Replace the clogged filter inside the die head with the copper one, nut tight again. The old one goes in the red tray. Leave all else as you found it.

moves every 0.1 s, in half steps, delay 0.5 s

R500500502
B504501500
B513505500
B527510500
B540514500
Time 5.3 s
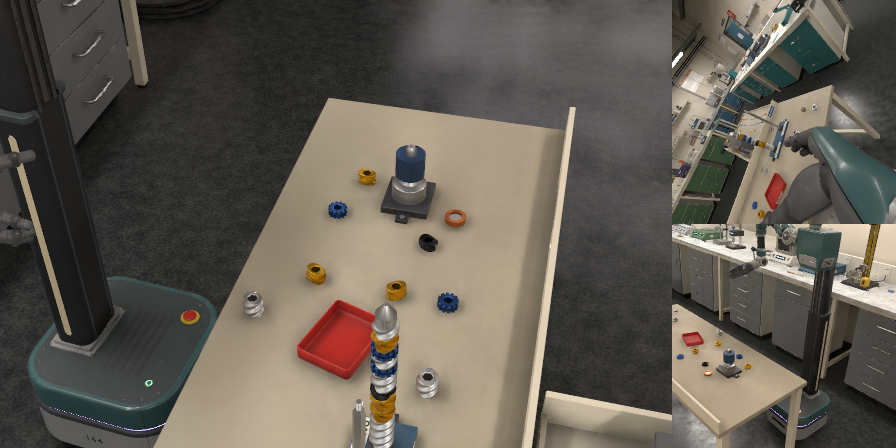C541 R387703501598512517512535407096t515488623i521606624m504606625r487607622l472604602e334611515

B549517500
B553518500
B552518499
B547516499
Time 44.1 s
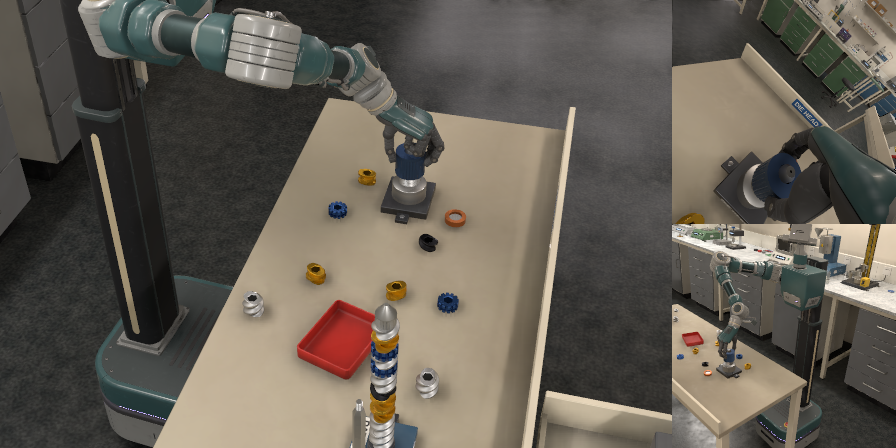C541 R530762598499600500600501503048t516515624i523578626m506577625r490543556l478542551e469668537

R498478502500506500500
R498460502500512500500
R498446502500516500500
R497442505500518500500
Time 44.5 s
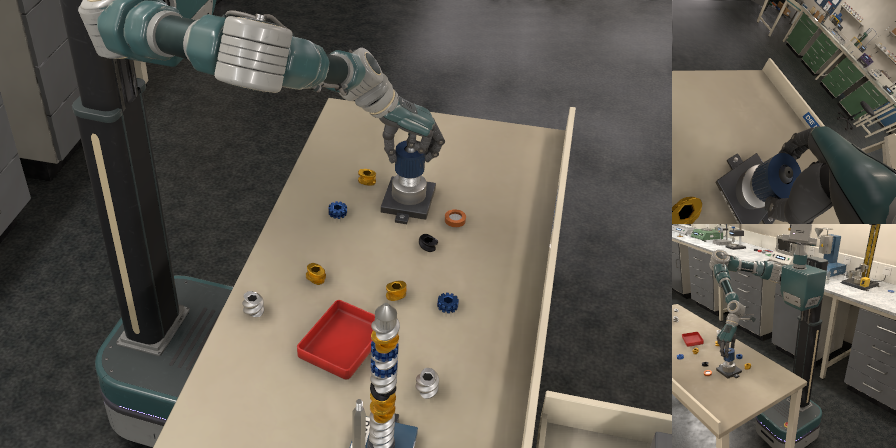C541 R529760598500600500599500515048t515515624i523578626m506578625r490543556l478542551e467668534

R501434506500518500500
R503436512498518500500
R510452526498516500500
R518474545500516500500
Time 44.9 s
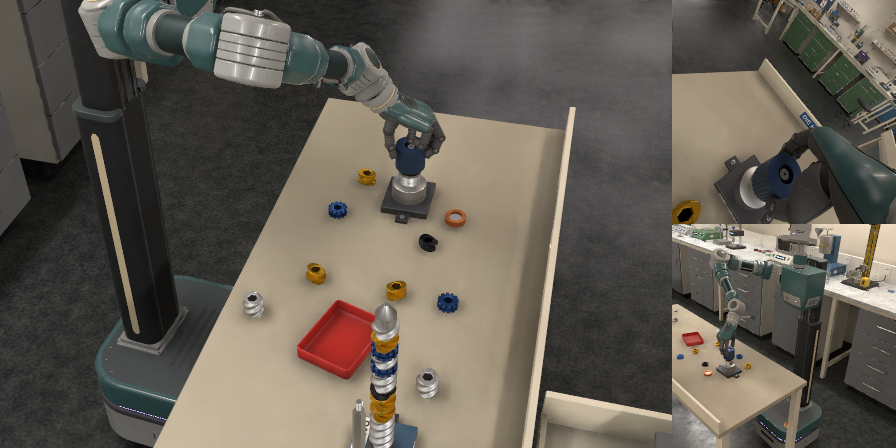C541 R530757597500600500599500511048t514515624i523578626m506578625r490543556l478542551e466665534

R532492569500520500500e552498568
R541506585500524500500t502519497
R542522589500526500500e568548585
R536540578500528500500e561564579
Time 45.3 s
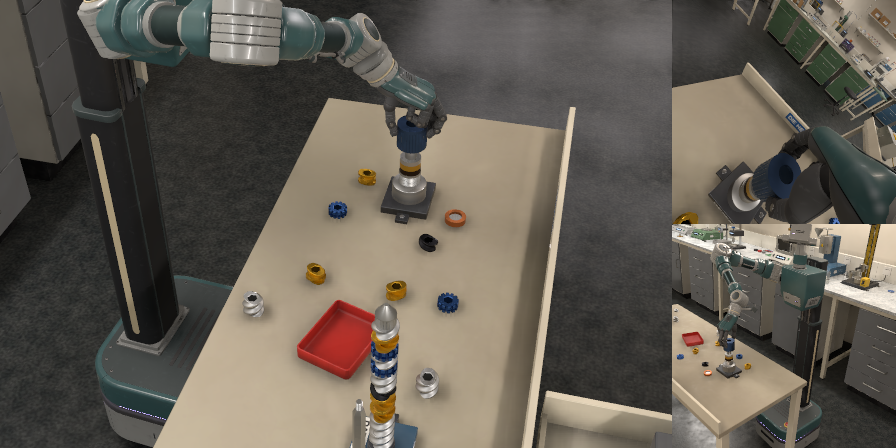C541 R530745598500600500600500498048t514515624i523578626m506578625r490543556l478542551e465658536

R525564556500530500500
R516582535500530500500
R506600517502528500500
R501602506502526498500e518596527
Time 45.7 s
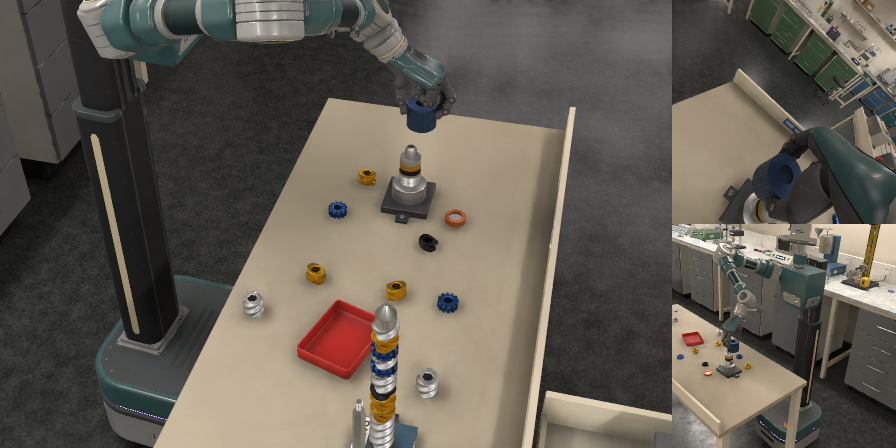C541 R536742610500600500599500485048t514515624i523578626m506578625r490543556l478542551e474657549

R498592500500522498500e513592520
R500574500500518498500e506584517
R500546502500512498500e500560508
R498530500500506500500e496546499
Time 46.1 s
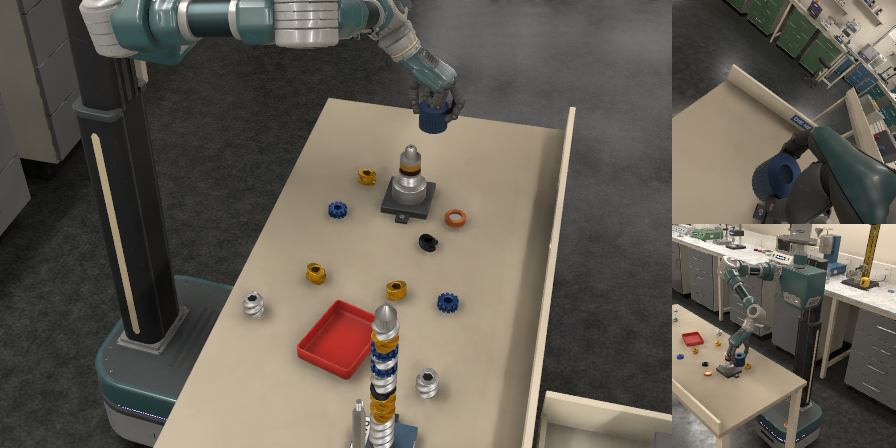C541 R542755623499600500593501464048t515515624i523578626m506577625r490543556l478542551e485670564

R498516500e498522502
R498516500e498518500
Re501508504
R498502500
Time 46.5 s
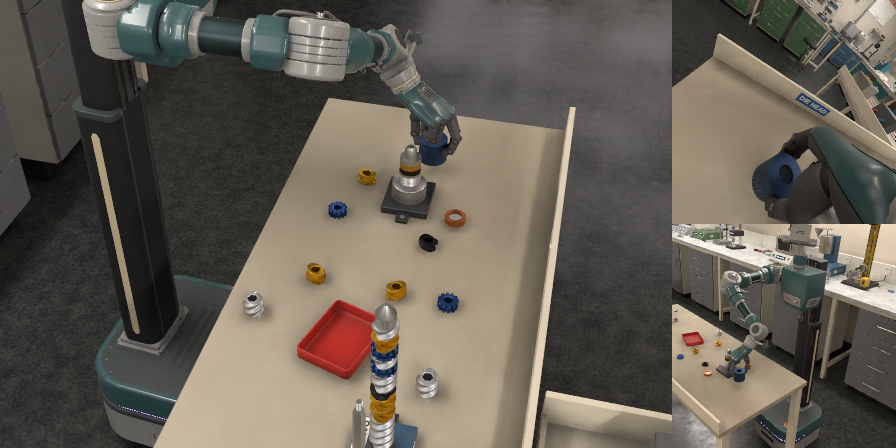C541 R543774623500600500586500450048t515515624i523578626m506577625r490543556l478542551e488688569

hold
hold
R496504501500496500500t500510499i499495499m500495499
R496504501500494500500t499500500i500500501m500499500
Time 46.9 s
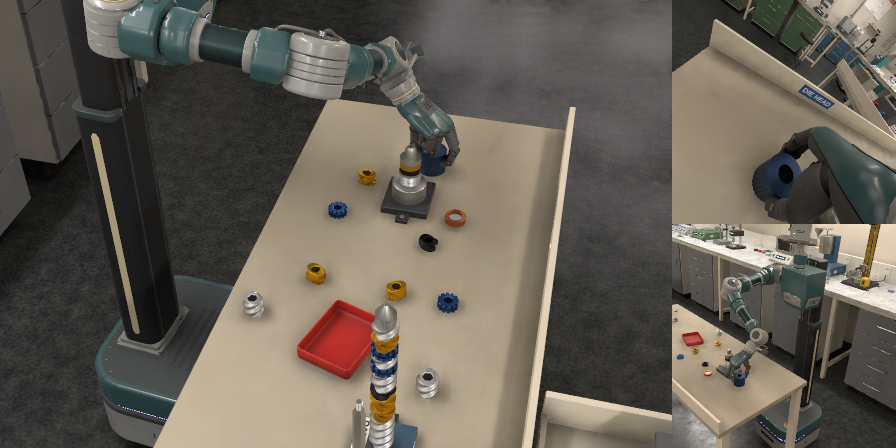C541 R543779624500600500585500447048t515515624i523578626m506577625r490543556l478542551e487694570

R498504500500494500500t500499500i500501500m500501500
Rt500499500i500501500m500502500
Rt500498500i500502500m500503500
R498496502t500498500i500503500m500503500
R497480503500504500500t500494500i500506500m500507500r500498504l500499503
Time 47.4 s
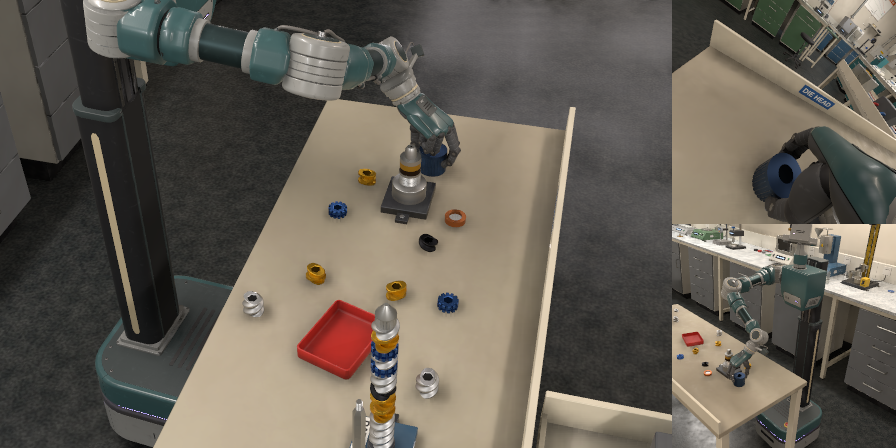C541 R543780624500600500585500448048t515515624i523579626m506578625r490543556l478542551e487694570

R498458500500510500500t500495500r500499503
R498428500500516500500t500497500m500504500r500498507l501498506
R498408500500520500500r500499504l501500504
R494398493500524500500r500500504
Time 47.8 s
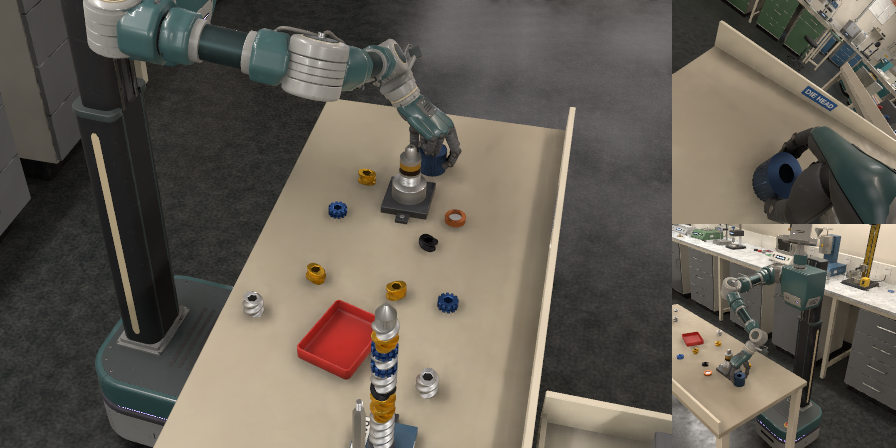C541 R543780623500600500587500450053t515512624i523580626m506580625r490543556l478542551e487694569

R488402482500528500500r500500502l500500502
R477418462500528500500r500500502
R469440441500528500500
R460462421498526502500r500500502l501500501
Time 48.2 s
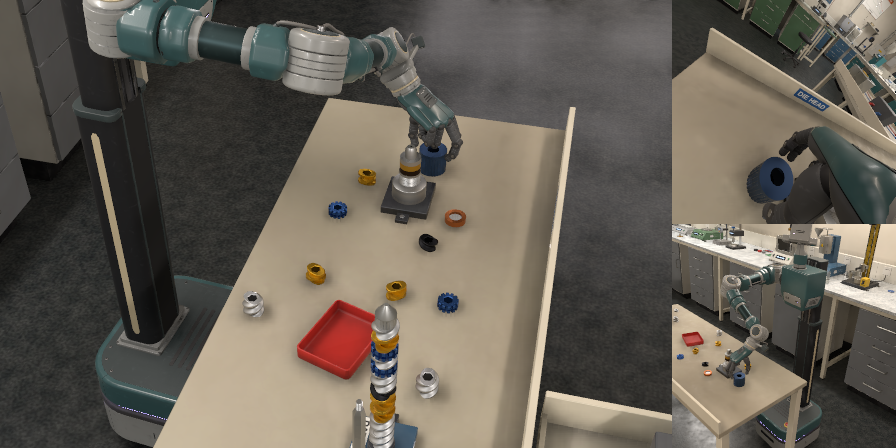C541 R542772623500600500583500445064t515507624i523586626m506586625r490542560l478540554e488690569

R456480412500526502500r500499501
R460496423500522500500r500499501
R469512441500518500500l500499501
R480534467498516502500
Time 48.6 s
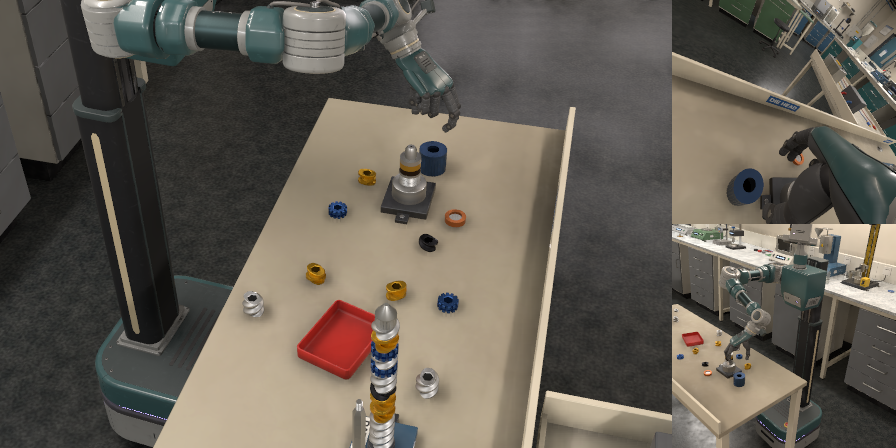C541 R540753620501600500572500430064t515507624i523586626m506586625r490541564l478540558e487679566

R491554486498516502500
R497558497498514500500
R498554500500508500500
R498544502500504500500
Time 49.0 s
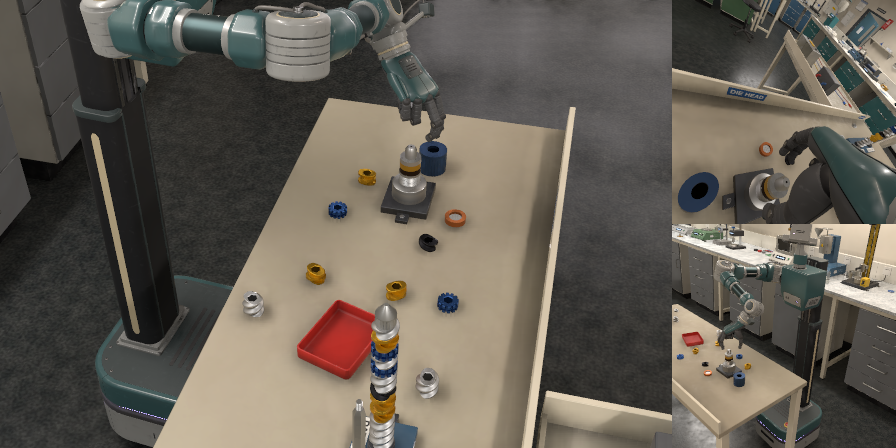C541 R532748603501600501558500419064t515507624i523586626m506586625r490540566l479540559e481675552

R498536502
R498520502
hold
hold
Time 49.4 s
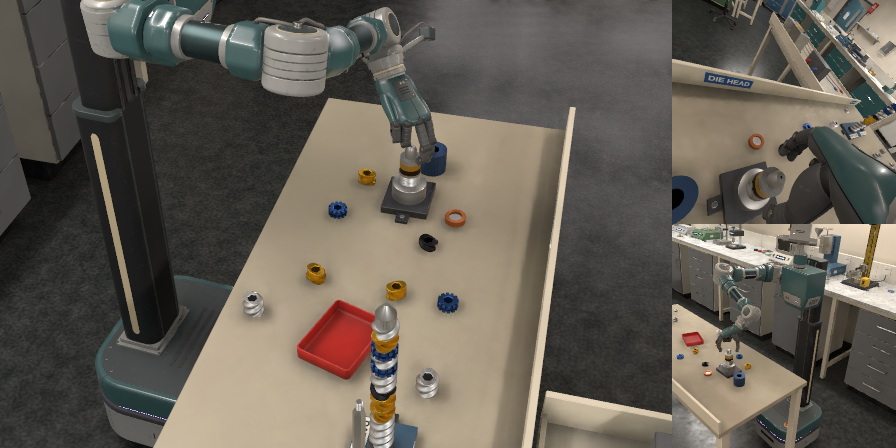C541 R530757598500600500549500413064t515507624i523586626m506586625r490540566l479539560e481681551

hold
hold
hold
R500498502
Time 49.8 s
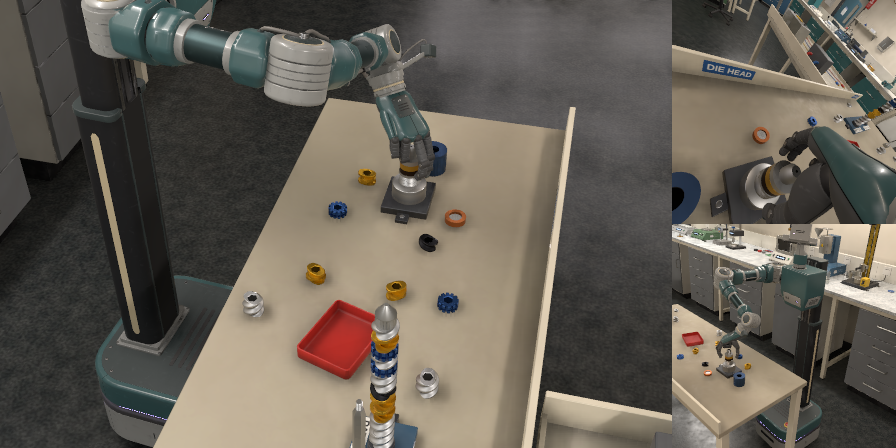C541 R530764598500600500547500412064t515507624i523586626m506586625r490540566l479539560e482685552

hold
R500498502
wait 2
R497498503t500503500i500499500m500497500
R495498503t500505500i500497500m500495500
Rt500505500m500495500
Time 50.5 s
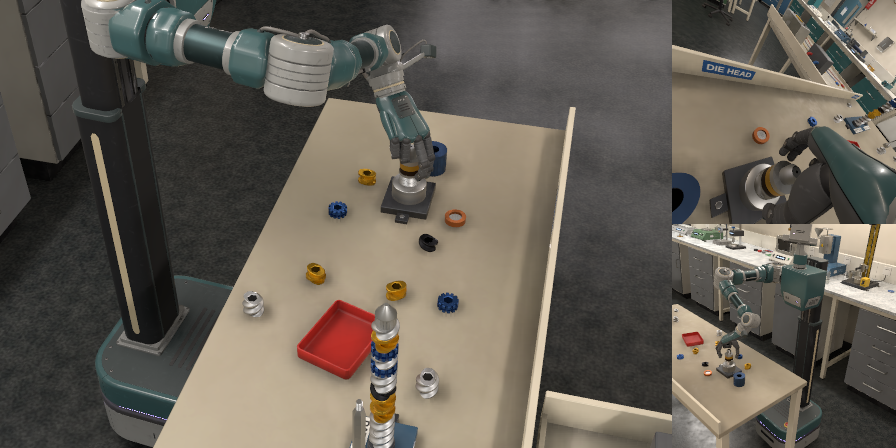C541 R530764597500600500547500412064t515507624i523586626m506586625r490540566l479539560e482685552

Rt500505500i500497500m500495500
Rt500504500i500496500m500495500
Rt500504500m500495500
Rt500504500i500496500m500495500
Rt500504500i500495500m500495500
Rt500504500i500495500m500495500
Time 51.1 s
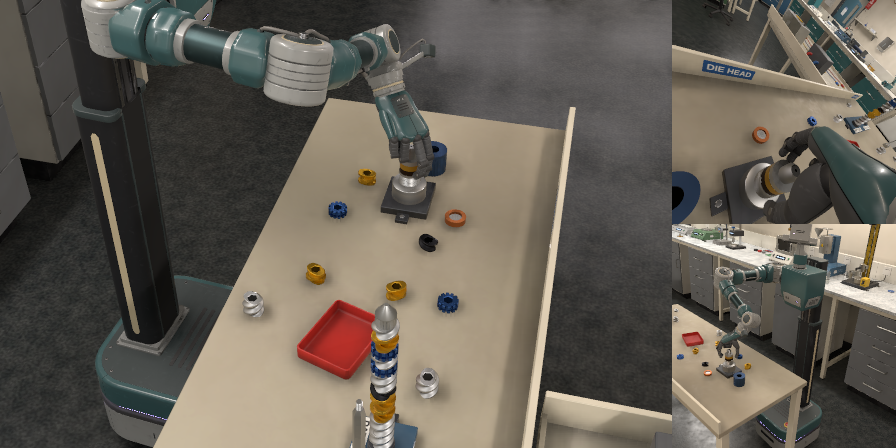C541 R529764598500600500547500412057t515511624i523584626m506582625r490540566l479539560e481685552

Rt500504500i500494500m500495500
Rt500504500i500494500m500495500
Rt500501500i500494500m500495500
Rt500499500i500493500m500499500
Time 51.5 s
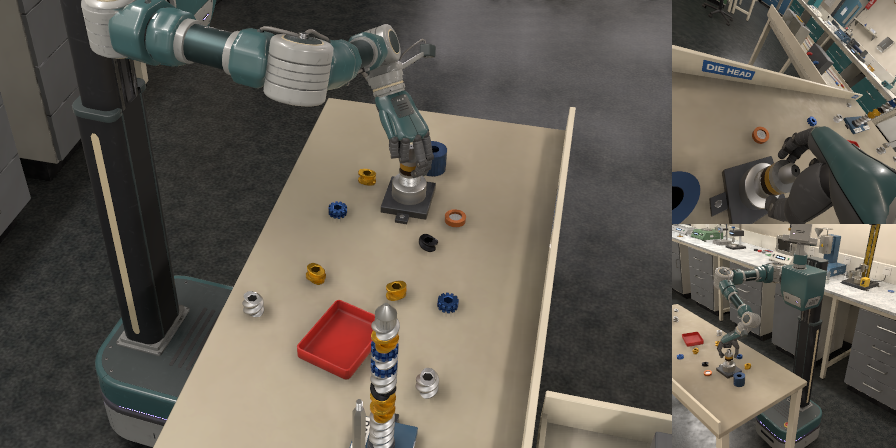C541 R529764598500600500547500412047t515516624i523580626m506576625r490540566l479539560e481685552

Rt500501499i500498499m500498499
Rt501513498i500495499m500495498r500500499l500500499
R497498503t502522495i499492497m500491496r500500497l501500497
R498490502m500491497
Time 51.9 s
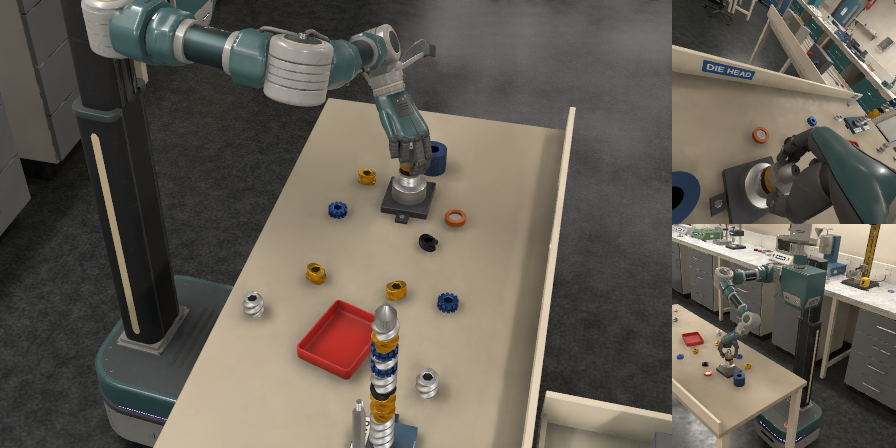C541 R529764598500600500547500412037t515520625i523573626m506570626r490540566l479539560e481685552

R498480500t501519496i499490498m500490497r500500497l501501497
R498466500t501520496i499489498r500500497l501501497
R495462495t501522494i498488497m499488496r500500497
R485470479t502525493i498487496m499487495r500500497l500500498
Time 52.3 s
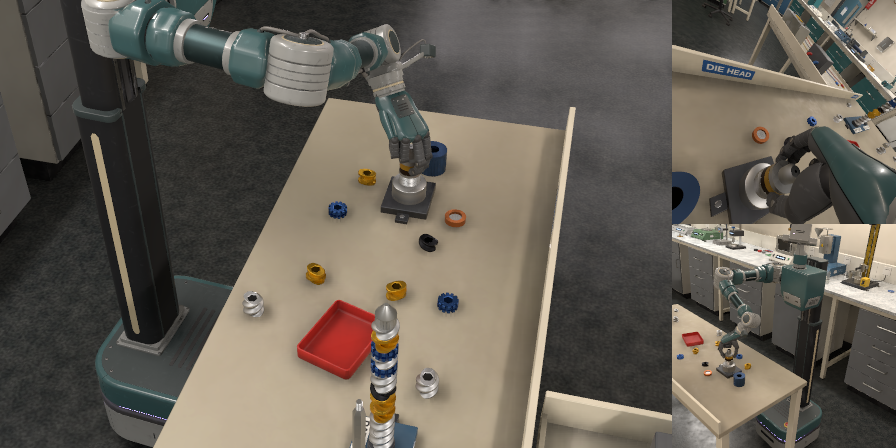C541 R529764598500600500547500412034t515520624i524569626m506569625r490540565l478539559e481685552

R474484457t502526492r500500497l500500498
R460496433l500500498
R453504418r500501498l500501498
R449508411
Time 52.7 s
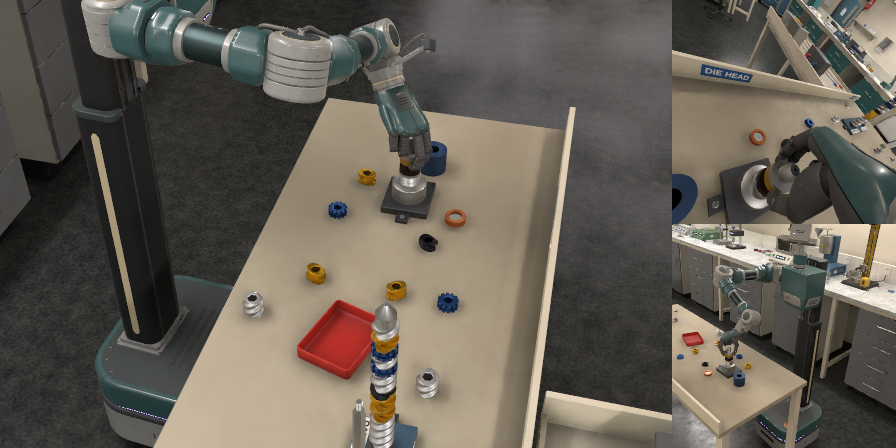C541 R529760597500600500547500412032t515521624i524569626m507569625r490540561l479540555e481683551

R450512413
R459524427r499501499l500501499
R469542445
R480566467
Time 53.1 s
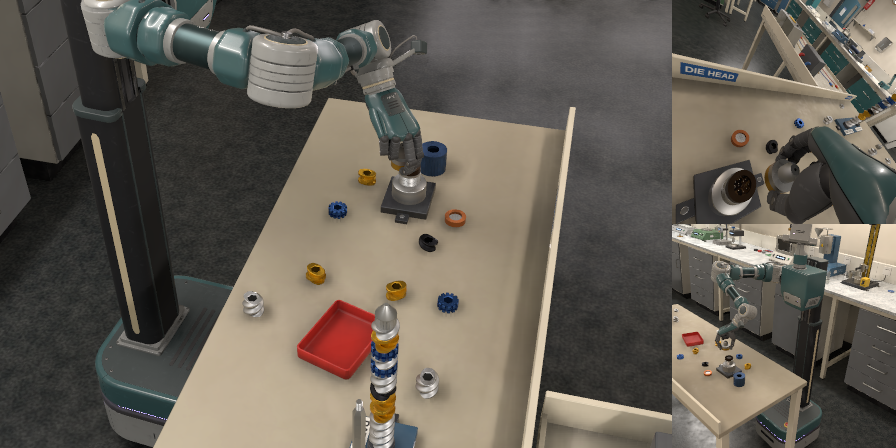C541 R523757587500600500547500412032t515522624i524569625m506568625r491540558l479540553e476680543

R488580484i498486496r500502499
R495580497
R498566500
R498544502
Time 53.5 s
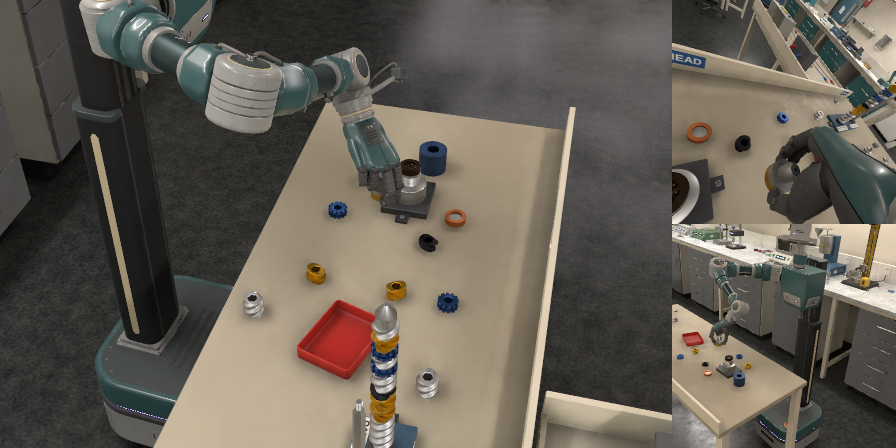C541 R514762569500600500547500412032t515522624i524569625m506568625r490541557l478541551e463680528

R498528502
R500518502
R498514502
hold
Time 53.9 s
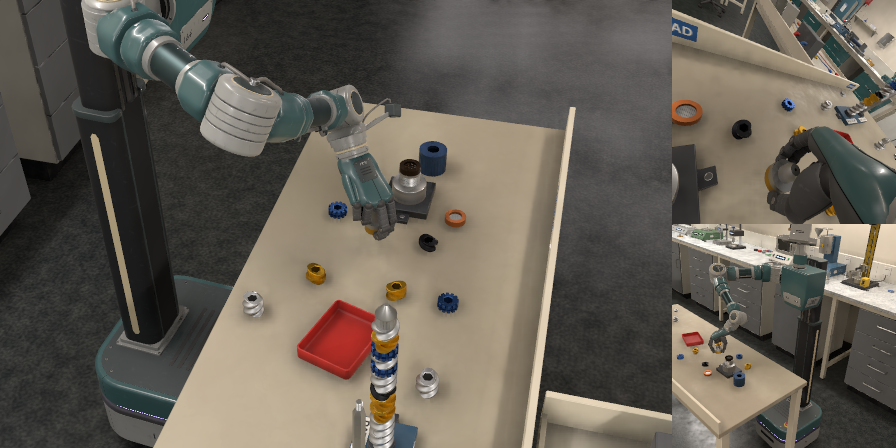C541 R512778566499600500547500412032t515522624i524569625m506568625r490543556l478542551e462688527

R498500502
hold
hold
R498502502500496500500t501513497i499493498m500494498
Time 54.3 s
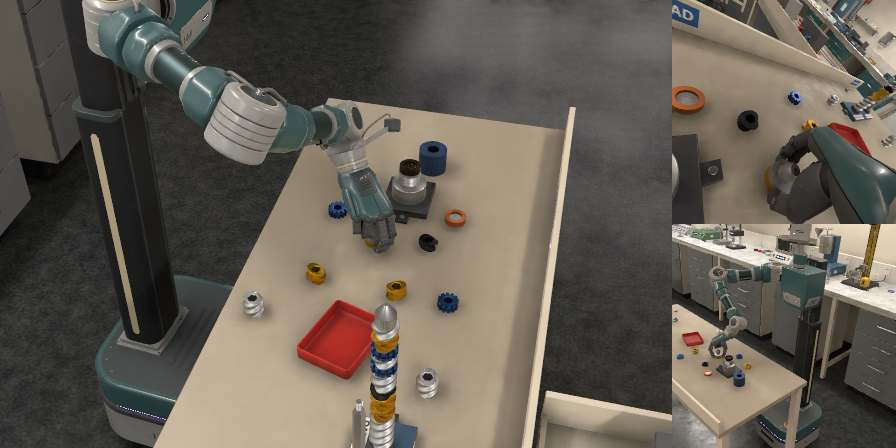C541 R512784566500600500547500412032t515522624i524569625m506568625r490543556l478542551e463693528

R498502502500492500500t500501500i500500501m500499500
R498500502t500499500i500501500m500501500
Rt500499500i500502500m500502500
Rt500499500i500502500m500502500
R498498502t500498500i500503500m500503500
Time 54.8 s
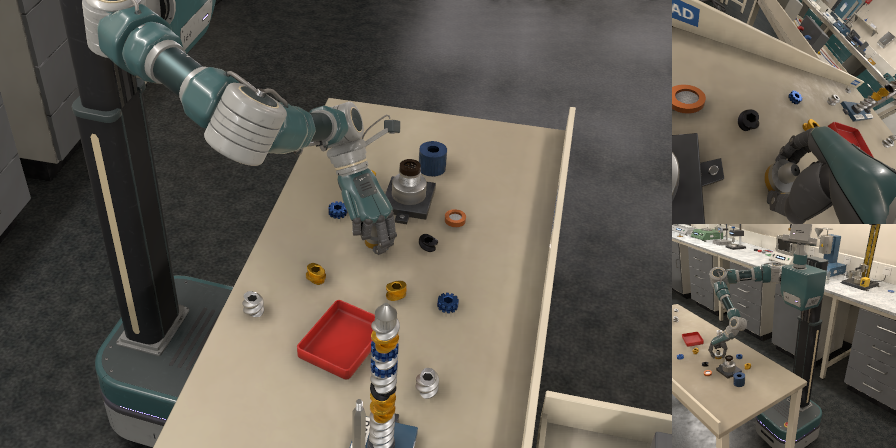C541 R512785566500600500547500412032t515522624i524569625m506568625r490543556l478542551e463693528

R498482502t500493500i500510500m500511500r500499504l500500502
R498460502i500510500m500511500l500499503
R498428502t499496500i500506500m500507500r500498507l501498506
R499410504500502500500
R505406515t500501500r500501503l500500503
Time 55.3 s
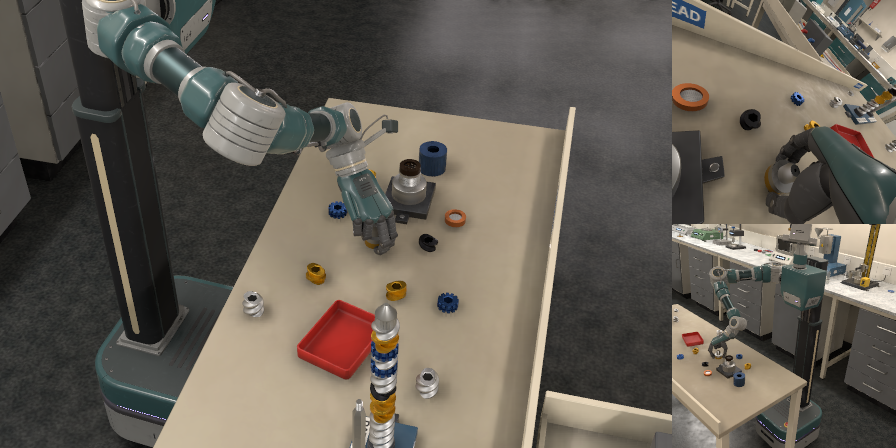C541 R512785566500600500550500413037t516519624i524571625m506570625r490543556l478542551e463693528

R515418531500502500500t500501500r500500502l500500502
R527440556r500500502l500500502e536466535
R537460576498502500500r500499502e555478553
R547476590
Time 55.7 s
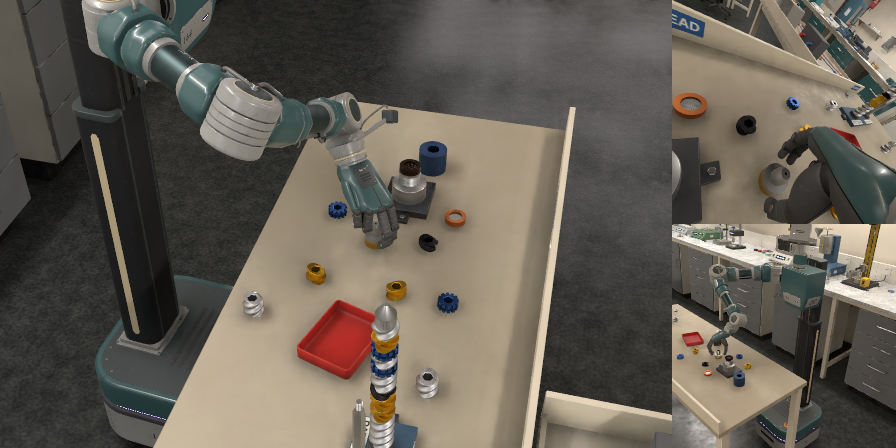C541 R512777566500600500550500414053t515513624i524581626m506581625r490541561l478540554e461689526

R548488596500502500500
R542492589
R537494576500502500500l500499501
R526504554
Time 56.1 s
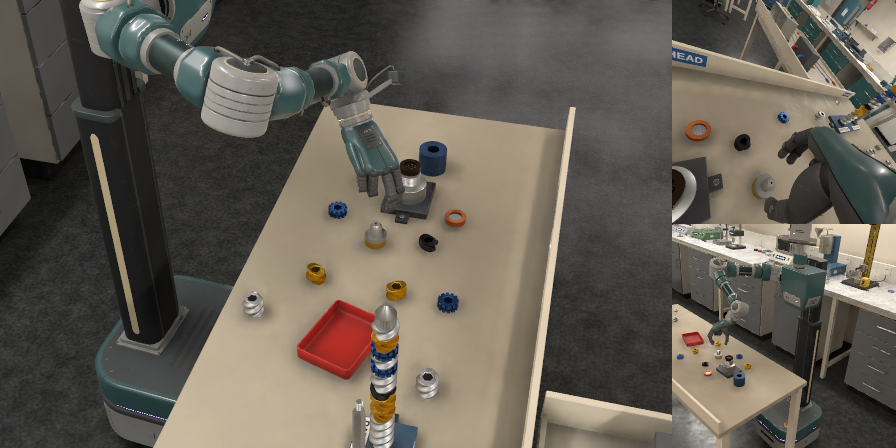C541 R515760572500600501549500413053t515513624i524581626m506581625r490541565l478540558e464680528

R516518533
R505532515
R501540506
R498538502
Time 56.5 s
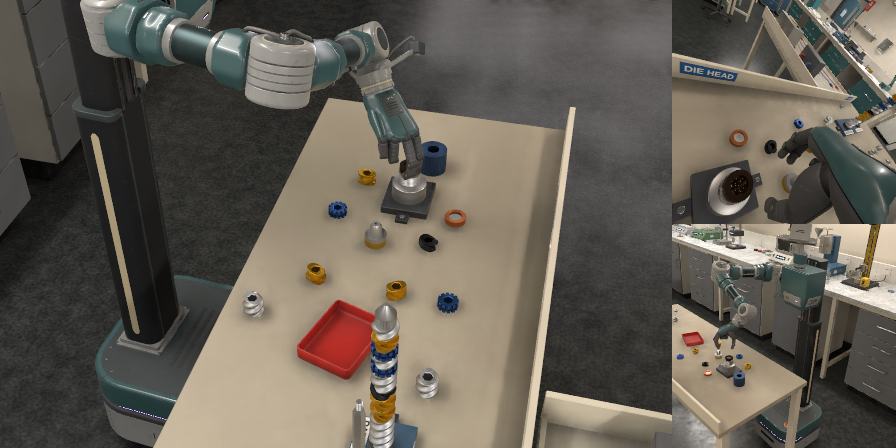C541 R525757590500600500548500412052t515513624i524581626m506581625r490541566l478540559e477680544

R498530502
R498516502
R498506502
hold
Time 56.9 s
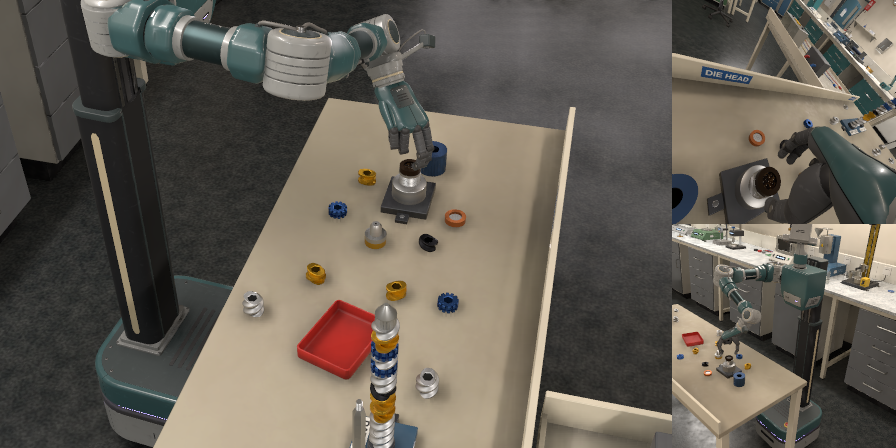C541 R529760598500600500547500412052t515513624i524581626m506581625r490541566l478539560e481683552

hold
Rt500505500i500495500m500495500
hold
Rt500505500i500495500m500495500
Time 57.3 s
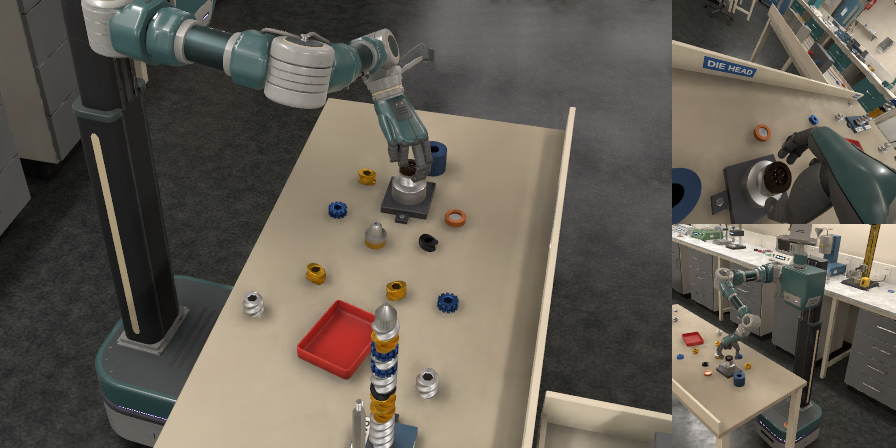C541 R529767598500600500547500412052t515513624i524581626m506581625r490541566l478539560e482686553

Rt500504500i500494500m500495500
Rt500504500i500494500m500495500
Rt500504500i500494500m500495500
Rt500504500i500499500m500495500
Rt500499500m500495500
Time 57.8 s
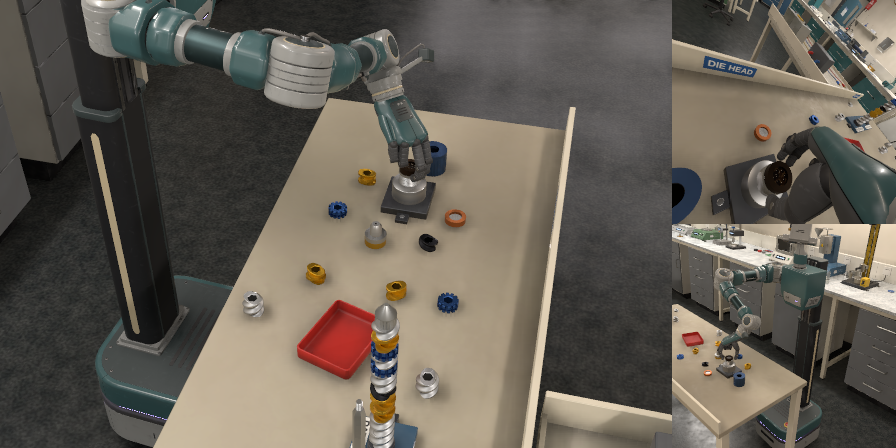C541 R529767598500600500547500412044t515517624i524576626m506576625r490541566l478539560e482686553

Rt500505499i499495499m500498499l501500499
Rt501513497i499491498m500495498r500500498l501501498
Rt501518496i499490498m500494497r500500497l501500497
Rr500500497l501500497
R498494502i498490498m500493498r500500497l501500497
R498486500r500500497
